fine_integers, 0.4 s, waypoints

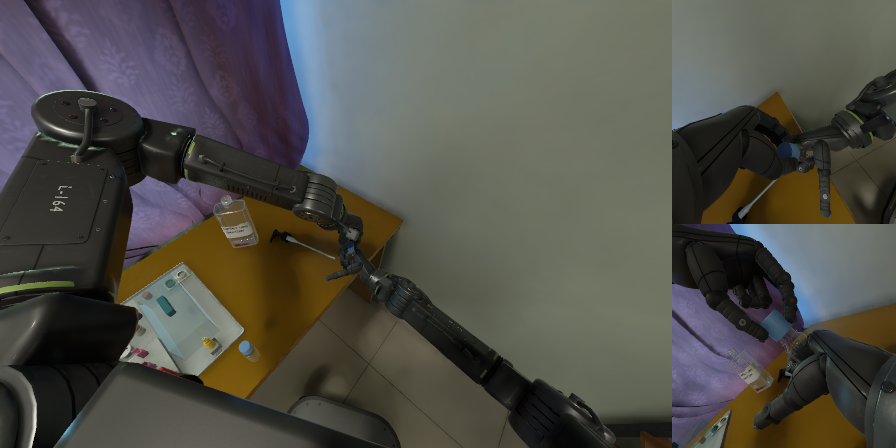R 456 118 870, -19 98 -8, 97 20 10, 29, tips 13 -12 103, 17 31 56, 5 30 55, -9 27 50, -20 33 46. L 467 74 929, -18 -4 -98, -91 40 15, 18, tips 12 -24 104, 20 -55 105, 4 -55 105, -8 -35 47, -18 -34 43. Base. Head 14 49. Camera 129 20 1398, 64 16 -75, 25 -97 0
45600,11817,86993,-10589,-14269,-11027,2932,1284,-1178,10275,1667,3070,5605,477,2958,5507,-925,2691,4992,-1985,3294,4606,46655,7391,92885,16323,-24742,-1030,1815,1225,-2424,10412,1955,-5452,10532,437,-5547,10532,-790,-3459,4746,-1809,-3414,4285,0,0,0,2509,8489

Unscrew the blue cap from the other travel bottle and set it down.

45624,11691,86957,-10673,-14183,-11036,3402,1275,-1191,10303,1676,3503,5060,441,3521,5126,-1015,3096,4315,-1613,3345,4579,46700,7385,92898,25047,-12971,82,324,1440,-4039,9899,1863,-4704,10308,443,-4628,10201,-890,-3558,4648,-1809,-3513,4287,-3,-5,-1,2483,8484
